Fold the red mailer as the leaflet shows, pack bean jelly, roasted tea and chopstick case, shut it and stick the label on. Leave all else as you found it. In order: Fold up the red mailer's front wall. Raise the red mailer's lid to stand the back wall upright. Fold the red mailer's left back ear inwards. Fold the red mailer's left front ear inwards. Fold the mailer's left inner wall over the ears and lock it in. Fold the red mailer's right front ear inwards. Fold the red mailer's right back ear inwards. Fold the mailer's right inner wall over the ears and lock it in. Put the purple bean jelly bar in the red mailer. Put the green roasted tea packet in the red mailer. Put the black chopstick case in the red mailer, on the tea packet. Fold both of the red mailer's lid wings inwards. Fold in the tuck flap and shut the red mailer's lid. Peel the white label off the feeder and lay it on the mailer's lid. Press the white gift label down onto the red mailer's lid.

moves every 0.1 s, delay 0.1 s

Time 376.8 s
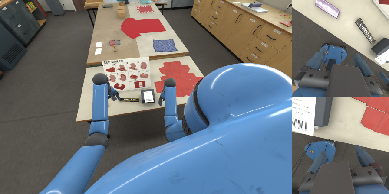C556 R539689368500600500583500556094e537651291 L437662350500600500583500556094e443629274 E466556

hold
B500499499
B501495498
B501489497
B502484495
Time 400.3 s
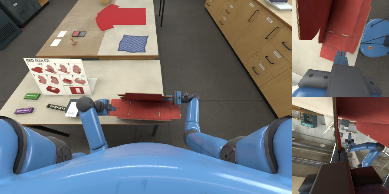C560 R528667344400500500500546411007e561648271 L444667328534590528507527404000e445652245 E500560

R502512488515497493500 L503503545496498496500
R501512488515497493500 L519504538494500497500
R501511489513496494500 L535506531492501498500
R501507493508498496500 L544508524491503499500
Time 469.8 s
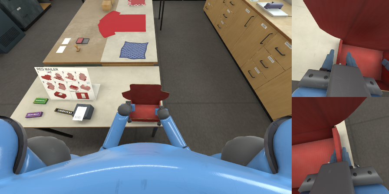C560 R528713341501586552600500497014e556651238 L467693342501584553600500498040e441651236 E500560

R501510500
R501509500
R500506500
R500503500
R501496500
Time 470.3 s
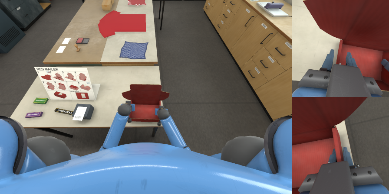C560 R528712341501586551600500498035e556651237 L467693342501585553600500498040e441651236 E500560

R501489500
R500484500
R500483500
R500489500
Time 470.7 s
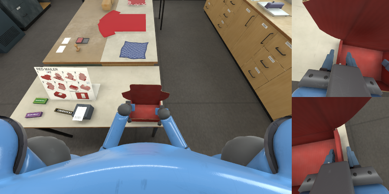C560 R528707340501585553600500498040e557651235 L467693342501585553600500498040e441651235 E500560

R500496500
hold
hold
R500487500 L478491497496491497500
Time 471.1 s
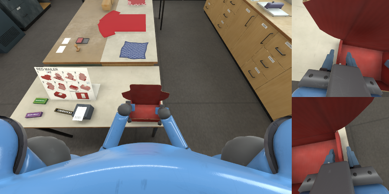C560 R528705340501585553600500498040e557651235 L467693342501585553600500498040e441651235 E500560

R500473499 L455482494492483495500
R500469499 L446484492491481495500
R497471498499498499536 L443491492490481495500
R481475495494486496500 L442495492490481496500
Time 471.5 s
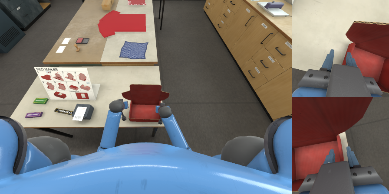C560 R528694340501585553600500498040e557651235 L448687339496590543597494522040e444651237 E500560

R463481491489473493500 L442496493491481496500
R450487487488470493500 L442495493491481496500
R442490485488472494500 L442493493491481497500
R439491484489472494500 L444493492492482497500
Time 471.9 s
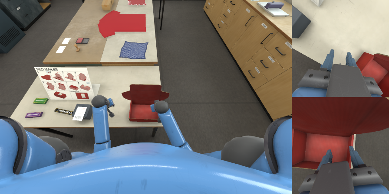C560 R511686335492592539593493535071e552652247 L423685336492596528587492549040e444652246 E500560

R440490484489471494500 L446494492492483496500
R442490483489471494500 L448495492492483496500
R443489484489472494500 L450495493492484496500
R445490485489473495500 L453495493493485496500
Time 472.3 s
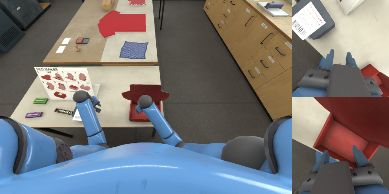C560 R485682328489598519569494572076e539649261 L400682333493599515571494570040e437651259 E500560

R448491485489475495500 L459495493494487497500
R452491486491477495500 L476496495496493499500
R458491488493479496500 L492498498499498500500
R476494492496487498500
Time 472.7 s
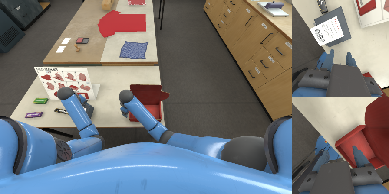C560 R463678322494600501537501593076e522643272 L386681330496600507559497580040e432649264 E500560

hold
hold
R501500500
hold
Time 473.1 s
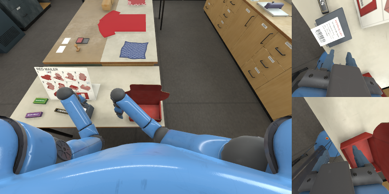C560 R458677321495600498530503595076e520642273 L385681330495600507559497580040e431649265 E500560

hold
hold
R500500500
hold
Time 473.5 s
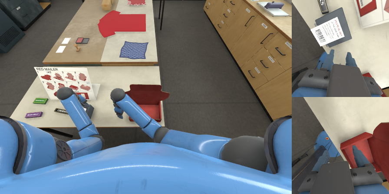C560 R459677321495600498530503595076e521642273 L386681330495600507559497580040e432649264 E500560

R500500501
hold
R500500500
B500501500
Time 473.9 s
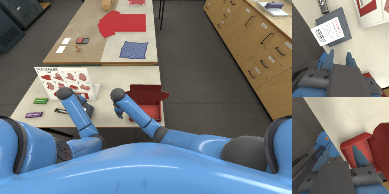C560 R458677321495600498530503595076e520642273 L386681330495600507559497580040e432649264 E500560

B500504500
B500509500
B500514500
B499518500
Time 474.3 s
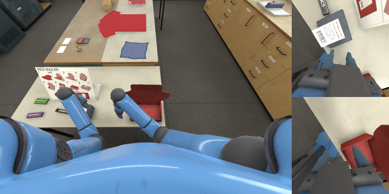C560 R458677321494600498530503595076e519642273 L385680330495600507559497580040e431649264 E500560

B499523500
B499527500
B500531500
B499535500
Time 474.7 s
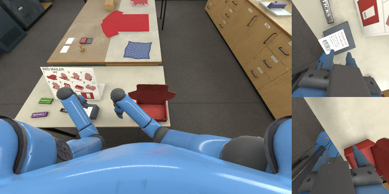C560 R458677321495600498530503595076e520642273 L385680330495600507559497580040e431649265 E500560

B499538500
B499541500
B499545501
B499548501
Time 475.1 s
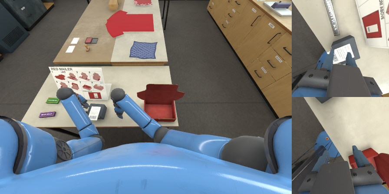C560 R458677321494600498530503595076e520642273 L385680330495600507559497580040e431649264 E500560

B499549500
B499551500
B499553500
B499554500
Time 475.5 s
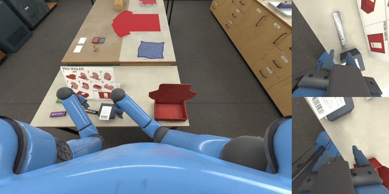C560 R458677321495600498530503595076e520642273 L386681330495600507559497580040e431649264 E500560

B499555500
B499555500
B498555500
B498555501
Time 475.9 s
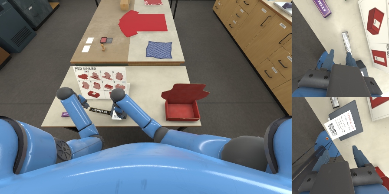C560 R458677321495600498530503595076e521642273 L386681330495600507559497580040e432649264 E500560

B499554501
B499552500
B499551500
B499549500
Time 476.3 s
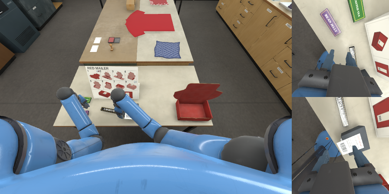C560 R458677321495600498530503595076e521642273 L386681330495600507559497580040e432649264 E500560

B499546500
B499544500
B499541500
B499537500
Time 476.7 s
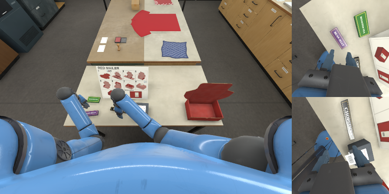C560 R459677321495600498530503595076e521642273 L386681330496600507559497580040e432649264 E500560

B499534501
B499530500
B499526500
B500521500
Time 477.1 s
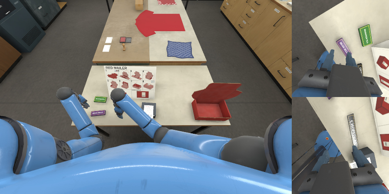C560 R459677321495600498530503595076e521642273 L386681330496600507559497580040e432649264 E500560

B500517500
B500513500
B500508500
B500503501
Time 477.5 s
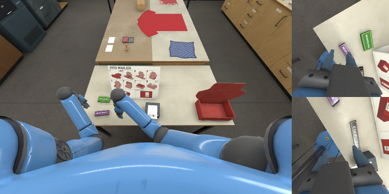C560 R459677321495600498530503595076e521642273 L386681330496600507559497580040e432649264 E500560

B503502508
B509505522
B516509538
R497501502499500500500 B522512551
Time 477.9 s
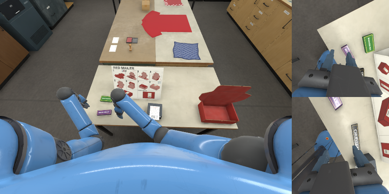C560 R458677321494600499530503595076e519642274 L385680331495600508559497580040e430649266 E500560

B526515560
B527516565
B527516565
B525514560
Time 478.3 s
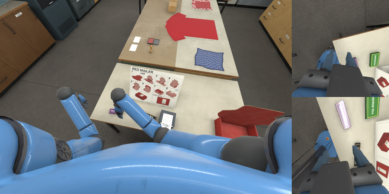C561 R459677320494600498530504595076e521642272 L386681330496600507559497580040e432649263 E500560

B521512552
B515509539
B509505523
hold
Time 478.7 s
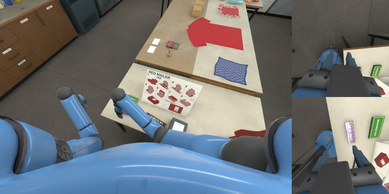C560 R459677320495600498530504595076e521642272 L386681330496600507559497580040e433649264 E500560

hold
hold
hold
hold
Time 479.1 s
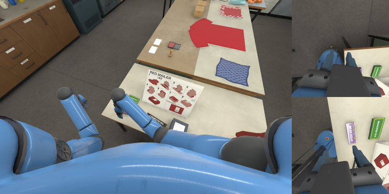C560 R458677321494600498530504595076e520642273 L385680331495600507559497580040e431649265 E500560

hold
R499517511500500499500
R501534520501500497500
R502539522501500497500
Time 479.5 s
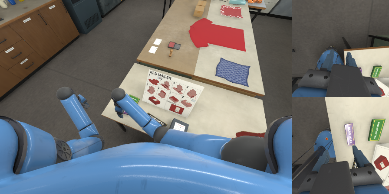C560 R459685325497600498530503595076e520641275 L386681330495600507559497580040e432649264 E500560

R502538523501500498500
R501536522501500498500
R501531519502500498500
R501518511
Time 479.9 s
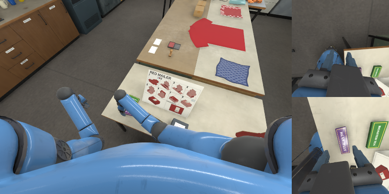C560 R459701334500600499530501595076e517637280 L386681330495600507559497580040e432649264 E500560

R500506504
hold
hold
hold
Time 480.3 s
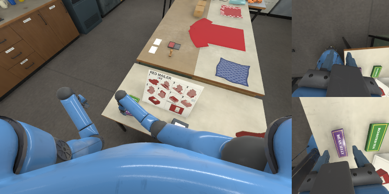C560 R459702336500600500530500595076e516637281 L386681330495600507559497580040e432649265 E500560

hold
R500517501500498500500
R500533502500497500500
R500532501
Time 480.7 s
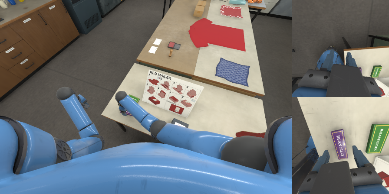C560 R459710336500600500528500596076e516636282 L386681330495600507559497580040e432649264 E500560

R500522500
R500511499
R500502500
hold
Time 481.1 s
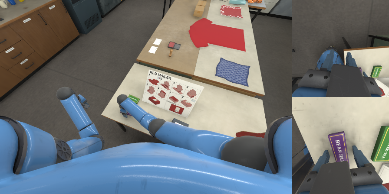C560 R459716336500600500528500596076e514635283 L386681330495600507559497580040e432649264 E500560

R500500500500500500460
R500500500500500500460
R500500500500500500460
hold
R500499500500500500460
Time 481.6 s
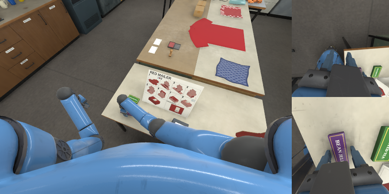C560 R459716336500600500528500596049e514635283 L386681330495600507559497580040e432649264 E500560

R500499500500500500460
R500499500500500500490
R500499500500500500490
R500499500500500500490
hold
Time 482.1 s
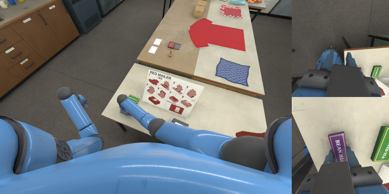C560 R459716336500600500528500596041e514635283 L386681330495600507559497580040e432649264 E500560

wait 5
R500499499
hold
hold
hold
R501483500
R501469500
R500477499
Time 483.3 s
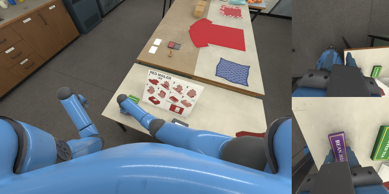C560 R459710336500600500528500596041e516636281 L386681330495600507559497580040e432649264 E500560

R500492499
R500499500
hold
hold
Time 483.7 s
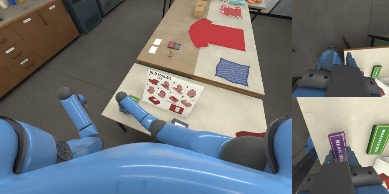C560 R459707336500600500528500596041e516636281 L386681330495600507559497580040e432649264 E500560

hold
R500497500 L500497499
R500490500e500491500 L500490499e500491500
R500482499e500482500 L500482500e500482500
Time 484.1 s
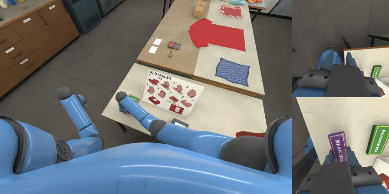C560 R459706336500600500528500596041e516635281 L386680330495600507559497580040e432648264 E500560

R500477499e500479500 L500478500e500478500
R501478499e501480500 L501478500e500479500
R501481500e500480500 L501481500e500480500
R500488500e500484501 L500488500e501485499
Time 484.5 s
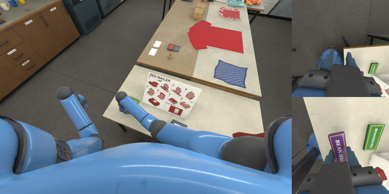C560 R459706336500600500528500596041e516635281 L386680330495600507559497580040e432648265 E500560

hold
R500499500
hold
hold
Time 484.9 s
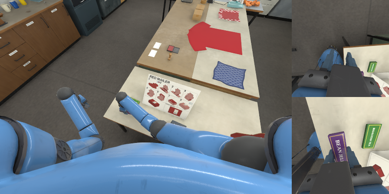C560 R459707336500600500528500596041e516637281 L386681330495600507559497580040e432649264 E500560

hold
R526500493498500500500 L521508509499499499500
R551500485496500500500 L542516519498498499540
R562498481495499500500 L550519522498498499540
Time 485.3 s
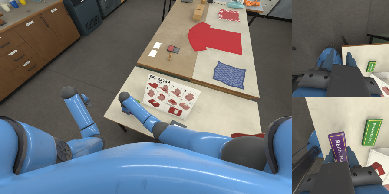C560 R470707333500600497528503596041e526642276 L395685335496600505558498581040e435649265 E500560

R563495480495499500500 L551519522498499499540
R561494478495500500500 L551520522498499499540
R560493477496500500500 L550520522499498499540
R560492477496500500500 L549520522499498498540
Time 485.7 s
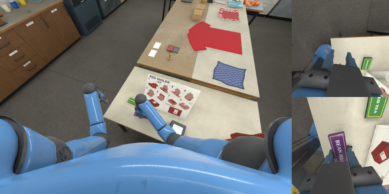C560 R496704324499600491527509596041e541650262 L417694345497600502556500583040e438649267 E500560

R560491477496500501500 L550519523499498498540
R562491477496501501500 L550519523500498499540
R563493478496501501500 L550519521500498499540
R563495478497501501500 L549518520499498499530
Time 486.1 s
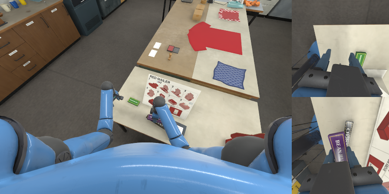C560 R524701314496599485528515595041e552652247 L439703354499600500554501584074e443647274 E500560

R563496478498501500500 L547517521500498499500
R562498478499501500500 L545517520500498499500
R562499478499502500500 L543516519500498499500
R562500478499502499500 L541515518501498499500
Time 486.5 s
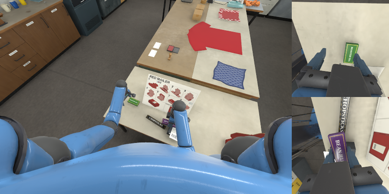C560 R551700305493598484530518594041e552651235 L459710363499600499551501586090e450643285 E500560

R562500477499502498500 L537513515501498499500
R562500476499502498500 L522507509
R560499475 L507501504
R559496474500502499500
